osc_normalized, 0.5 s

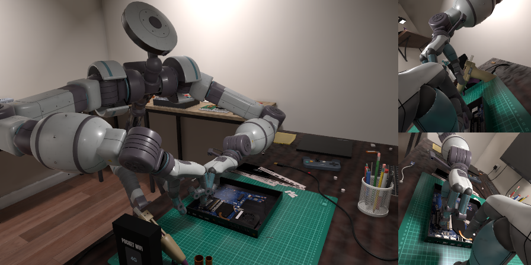R 718 -217 836, 2 14 -99, 7 99 14, 30, tips 21 23 153, 22 93 154, 9 55 93. L 671 -134 785, 23 -53 -81, -33 74 -58, 0, tips 29 -54 100, 26 -57 153, 8 -54 93. Base. Camera 1281 -628 1273, -75 59 -31, 62 78 -3

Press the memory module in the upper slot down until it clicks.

[0.000, 0.000, 0.000, 0.000, 0.000, 0.000, 0.49, 0.000, 0.000, 0.000, 0.000, 0.000, 0.000, 0.000, 0.000, 0.000, -0.003, 0.024, 0.024, 0.000, 0.000, 0.000, 1.00, 0.000, 0.000, 0.000, -0.003, -0.011, 0.000, 0.000, 0.000, 0.000, 0.000, 0.000, 0.000]
